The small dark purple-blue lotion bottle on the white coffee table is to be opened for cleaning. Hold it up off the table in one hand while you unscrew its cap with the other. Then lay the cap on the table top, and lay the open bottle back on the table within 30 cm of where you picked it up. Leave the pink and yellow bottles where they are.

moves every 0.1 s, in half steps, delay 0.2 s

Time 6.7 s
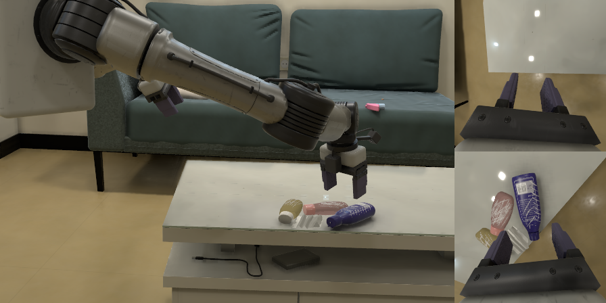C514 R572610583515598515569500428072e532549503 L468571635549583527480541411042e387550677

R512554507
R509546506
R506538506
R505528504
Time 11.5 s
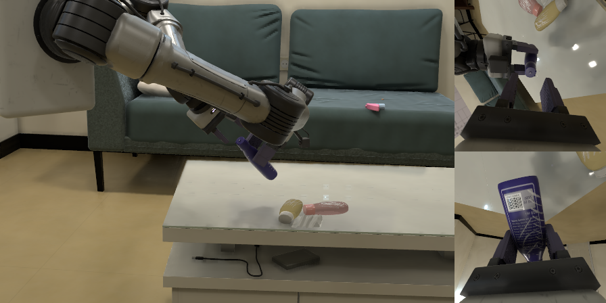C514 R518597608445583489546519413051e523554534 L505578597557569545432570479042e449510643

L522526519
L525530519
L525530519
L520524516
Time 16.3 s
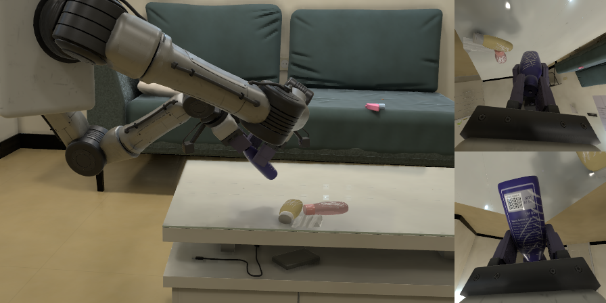C514 R518597608446583490546519413051e523554534 L512586603557569545465471589022e418594605

L499500503437420448500e501500504
L501500502435422449500e501500502
L500500500435422449500e502498506
L500500500435420449500e502498506
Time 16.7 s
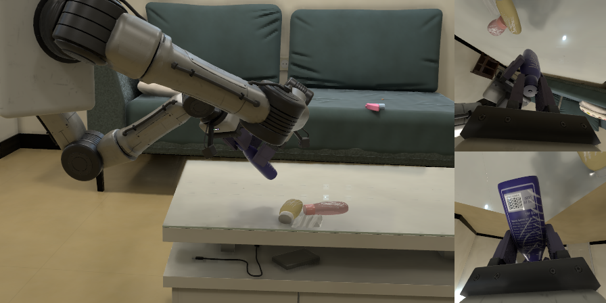C514 R518597608445583489546519413051e523554534 L512586603557569545422529555022e417595601

L500500500435420449500e501498502
L501500502435420449500e501498502
L500500500440426453500e502498506
L499498498461454471500e503500508
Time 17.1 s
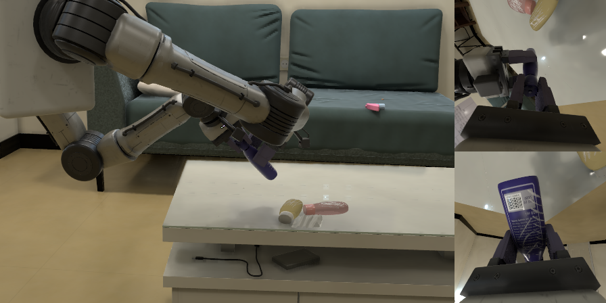C514 R518597608445583489546519413051e523554534 L512586603557569545428568487022e417595601

L495496496484482487500
L495492496
L494492494
hold
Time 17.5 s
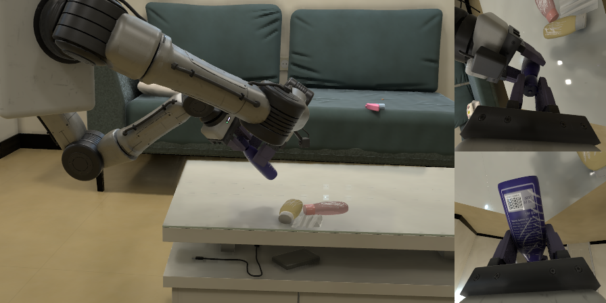C514 R518597608445583489546519413051e523554534 L511586603557569545457572445022e417595602

hold
hold
hold
hold
hold
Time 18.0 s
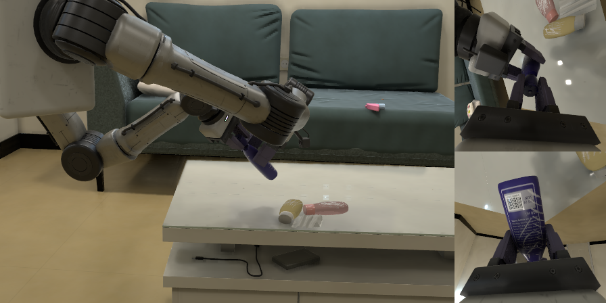C514 R518597608445583489546519413051e523554534 L511585602557569545456572446022e417595601

L501500497
hold
R500500500499500498500
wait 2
L496494498498500501500
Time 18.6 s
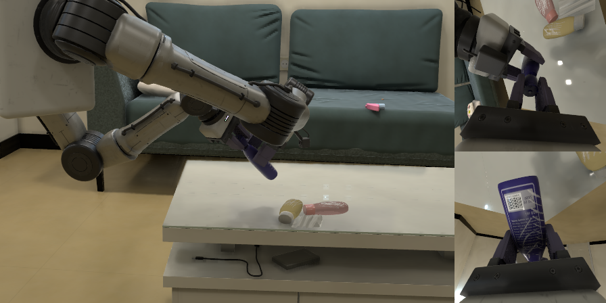C514 R518597608446583489546519413051e523554534 L511585602557569545456572446022e417595601

R501500502 L491490497498500504500
R509504503501500497500 L486490500494500509500
R520510508502500492500 L485496510488500515500
R539518519506500484500 L489510534481498522500e512490511
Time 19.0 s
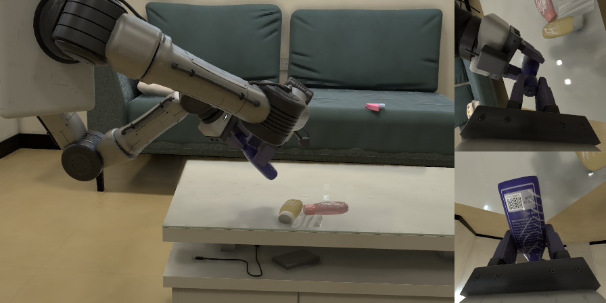C514 R518597608446583489546519413051e523554534 L510584601556570544455570445022e418595601

R557526527509500475500 L495526558479498526500
R567532532511500469500 L502542583480500528500
R568532534511500466500 L506552592482500527500
R566532531511500466500 L505558595482500524500
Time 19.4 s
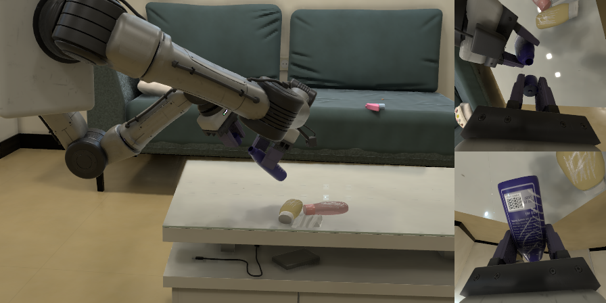C514 R527601612457590493549516414051e523551538 L508587609544583535446555436022e420593604

R564532527511500466500 L507560594483500521500
R560534525511500466500 L509562593483500521500e514478551
R558530526510500465500 L510560592483500521500
R555528526510500465500 L510562592483500521500
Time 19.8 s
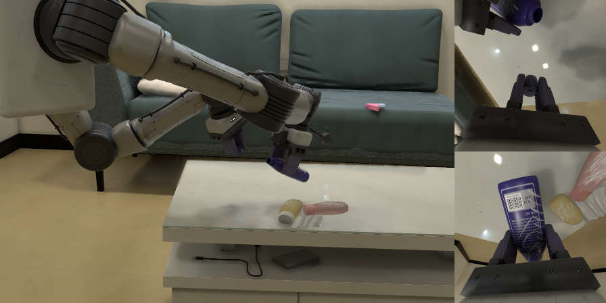C514 R540608618479598500552511415051e521549543 L509599629528593523438536431022e422589613

R550528525511500466500 L510564584481500522500
R545528521509500467500 L509566571481500525500
R540526517509500470500 L508564555482500524500
R529518512508502476500 L503558534486500519500
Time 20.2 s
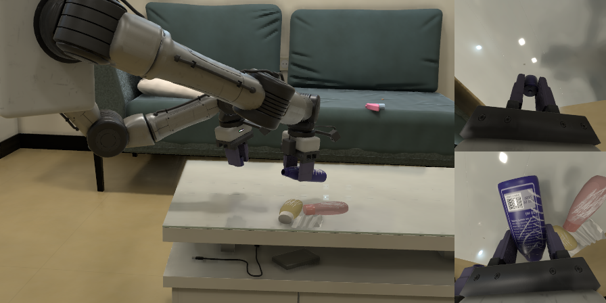C514 R550613623500600506554505416051e519549546 L511611645515598512434519427022e427584620

R519512507506502484500 L502550518489500512500
R508506502502500492500 L501542504494500506500
L500534500
L499522498
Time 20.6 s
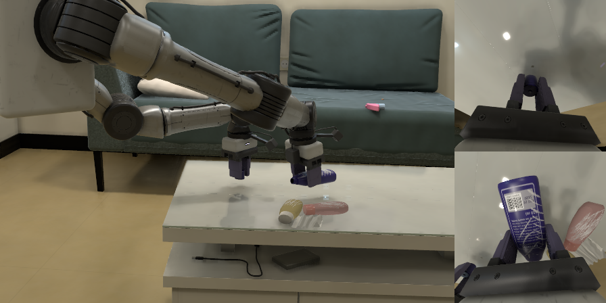C514 R556617626516598511554501416051e518550547 L512623653501600501433501426022e434574625

L498512501500500500524
R501500502
hold
L500504500
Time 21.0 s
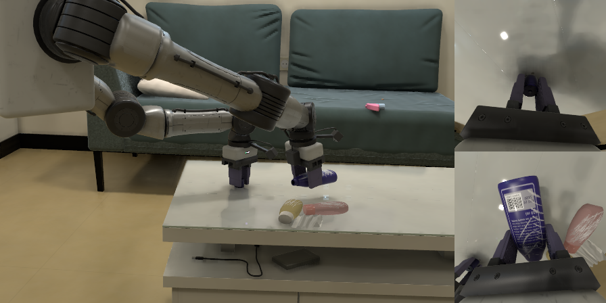C514 R556617626518598511554500416051e518551548 L512628653500600500433500426022e436573625

hold
hold
hold
hold
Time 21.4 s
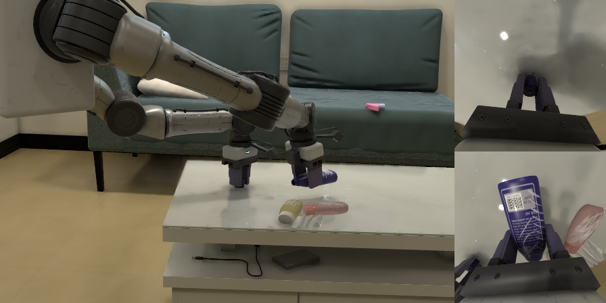C514 R556617626518598511554500416051e518551548 L512628653500600500433500426022e436573625

hold
hold
hold
hold
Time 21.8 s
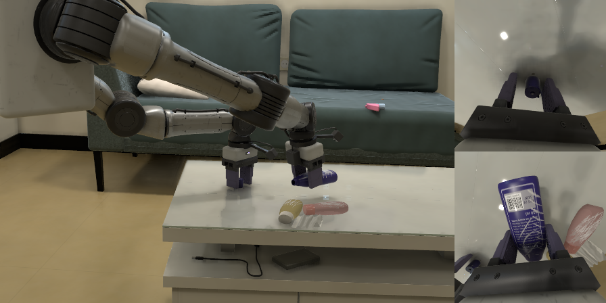C514 R556617626518598511554500416051e518551548 L512628653500600500433500426046e436573625

R500508500 L500488500
R500518500 L500474500500500500540
R500532500 L498458501500500500540
R498538501 L498446501500500500540
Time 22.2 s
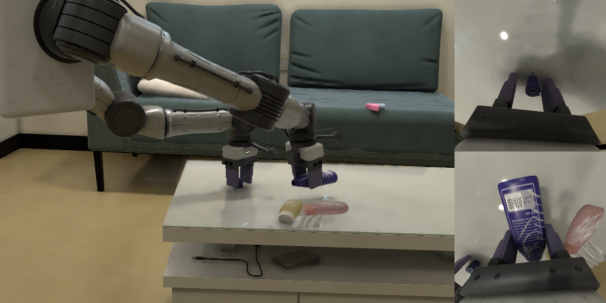C514 R556619626518598511554500416051e517551549 L512626653500600500433500426046e435573625

R497536499 L499438503500500500540
R500528500 L501438502500500500540
R503518501 L502450499
R503510501 L502466499e501494509
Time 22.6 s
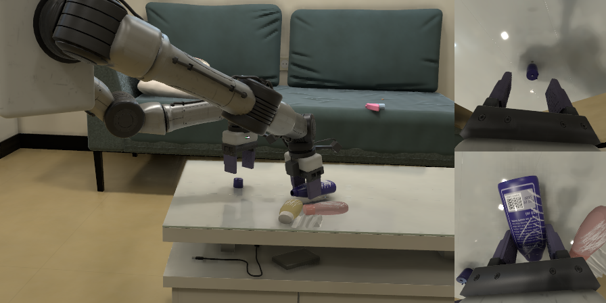C514 R556626626517598511554500416051e513554552 L511614654500600500433500426072e435573626

R500504500 L500484500
L498494501
hold
hold
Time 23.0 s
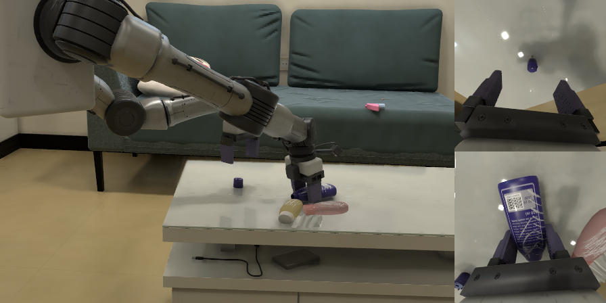C514 R556627626518598511554500416051e512554553 L511609654500600500433500426094e435573627

hold
R500500500
hold
hold
R500500500500500500519
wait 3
